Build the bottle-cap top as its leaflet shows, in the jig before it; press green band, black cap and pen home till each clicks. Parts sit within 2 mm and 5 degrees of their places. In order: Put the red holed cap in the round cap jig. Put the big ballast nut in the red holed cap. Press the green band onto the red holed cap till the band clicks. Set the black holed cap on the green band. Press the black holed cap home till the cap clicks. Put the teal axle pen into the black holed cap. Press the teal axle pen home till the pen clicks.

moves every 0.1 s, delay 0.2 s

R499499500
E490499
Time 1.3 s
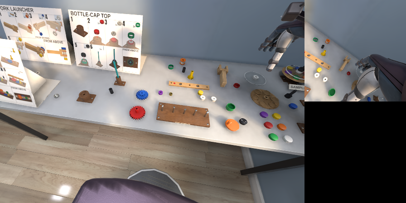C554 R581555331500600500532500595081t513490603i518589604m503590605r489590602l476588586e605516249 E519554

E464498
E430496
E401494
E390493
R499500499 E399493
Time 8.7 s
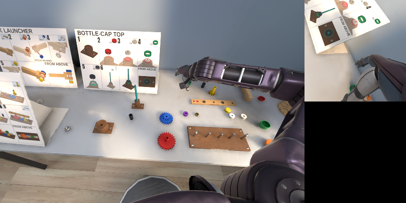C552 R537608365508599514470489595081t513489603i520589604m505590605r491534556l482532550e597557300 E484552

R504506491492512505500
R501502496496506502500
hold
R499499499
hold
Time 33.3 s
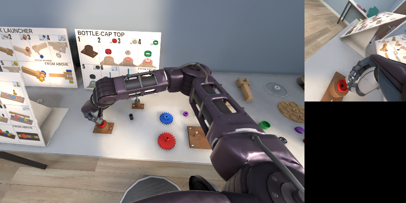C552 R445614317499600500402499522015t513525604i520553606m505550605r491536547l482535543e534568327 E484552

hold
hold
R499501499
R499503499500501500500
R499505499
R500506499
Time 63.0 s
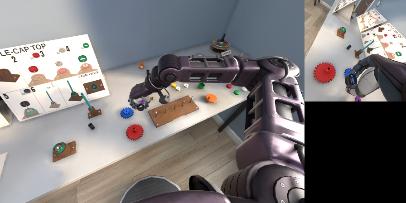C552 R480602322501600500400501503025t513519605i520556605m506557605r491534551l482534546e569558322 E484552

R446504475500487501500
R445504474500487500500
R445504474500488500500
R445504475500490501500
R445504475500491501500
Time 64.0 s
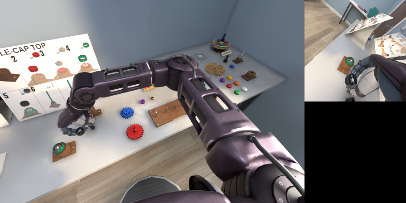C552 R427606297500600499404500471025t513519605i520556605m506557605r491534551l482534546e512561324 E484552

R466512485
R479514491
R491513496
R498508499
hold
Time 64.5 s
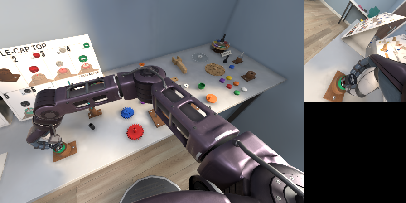C552 R412612291500600500404500472025t513519605i520556605m506557605r491534551l482534546e498565316 E484552

hold
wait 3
R501500500
hold
hold
R500500499
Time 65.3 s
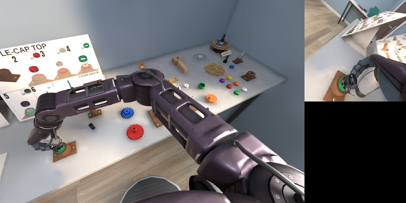C552 R412613291500600500404500472025t513519605i520556605m506557605r491534551l482534546e498566316 E484552

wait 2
R500501499
R500503499
R500504499
R500505499
R500505499
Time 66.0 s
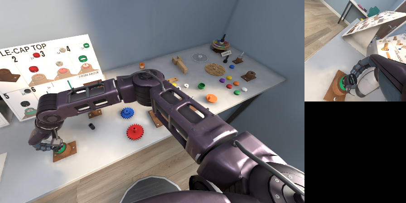C552 R412614291500600500404500472025t513519605i520556605m506557605r491534551l482534546e498566316 E484552

R500504499
R500503499
R500502499
R501502499e500506499
R501502499e502509499
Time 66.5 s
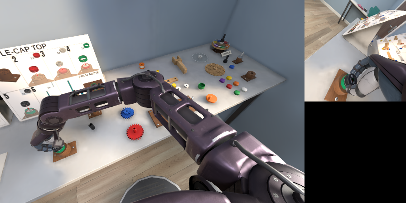C552 R412616291500600500404500472025t513519605i520556605m506557605r491534551l482534546e498568316 E484552

Re500509498
R500501499t499507498
hold
hold
hold
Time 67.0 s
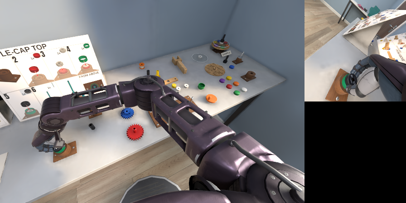C552 R412617291500600500404500472025t512519604i520556605m505556605r491534551l482534546e498571316 E484552

Rt501505500i500498500m500498500
Rt500502500i500499500m500499500
Rt500499500i500501500m500501500
Rt500497500i500503500m500504500
Rt500496500i500505500m500505500
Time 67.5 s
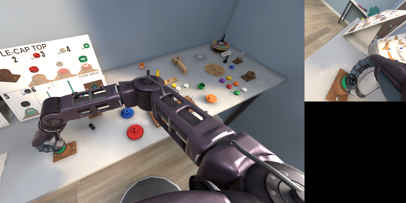C552 R412617291500600500404500472027t512518605i520557605m505557605r491534551l482534546e498571316 E484552

hold
Rt501500500i500504500m500503500r500500502l500500501
Rt501501500r500499502l500499502
Rr500499504l500499503
Rr500499502
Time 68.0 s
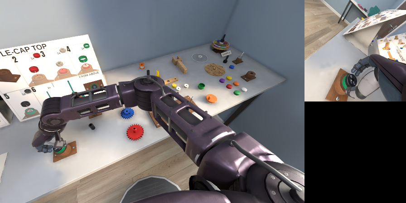C552 R412617291500600500404500472034t512516605i520563606m506563605r491534552l482534547e498571315 E484552

Rr500500502l501499502
Rl501500501
hold
Rr500500501l500500501
R500497500
R500493500
R500492500t500510500i500489500m500490500
R501494499t501505499i499497499m500498499r500500499l500500499
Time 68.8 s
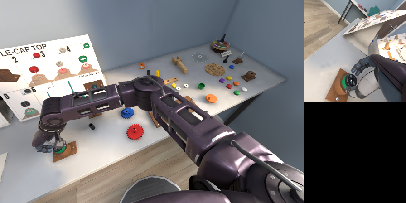C552 R412617291500600500404500472034t512516605i520563606m506563605r491533556l482533550e498570316 E484552

R501496499t500504500i500495500m500496500r500501500l501500500
Rt500504500i500495500m500495500
Rt500503500i500496500m500496500
Rt500504500i500494500m500495500
Rt500504500i500495500m500495500
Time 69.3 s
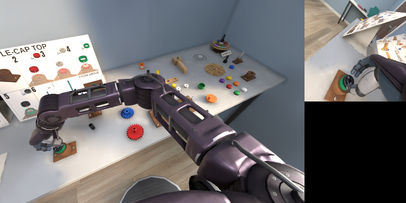C552 R412614291500600500404500472018t513524604i520554606m506554605r491534556l482533550e499569316 E484552

hold
Rt500504500
Rt500504499i499497499m500498499
Rt500502500i500499500m500499500
hold
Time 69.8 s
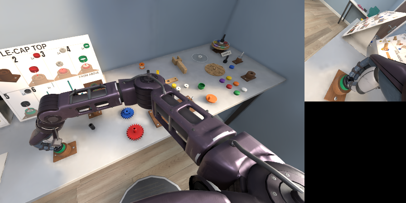C552 R412614291500600500404500472008t513529604i520549606m506549605r491534556l483533550e499569316 E484552

R500501499i500501500
R500503499
R500504499
R500504499
R500503500
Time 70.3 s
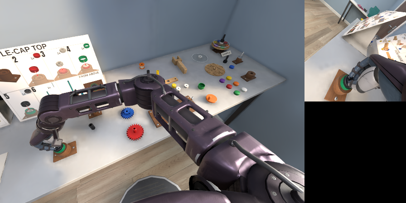C552 R412615291500600500404500472006t513530604i520548605m506549605r491534556l483533550e499570316 E484552

R500505500
R500506500
R500507500
hold
hold
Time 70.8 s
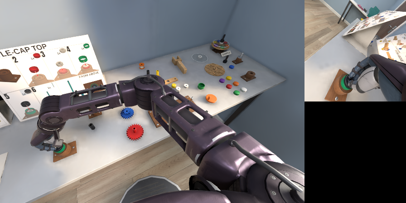C552 R412616291499600500404499472006t513530604i520549605m506548605r491534556l483533550e498570316 E484552

R501494502t500487500i501514500m499514500
R504482507t500484500i501516500m499517500
R511470519t500487500i500512500m499513500
R519465531t500496500i500503500m500503500
R525466540t500501500i499498500m501498500
R526469543i500498500
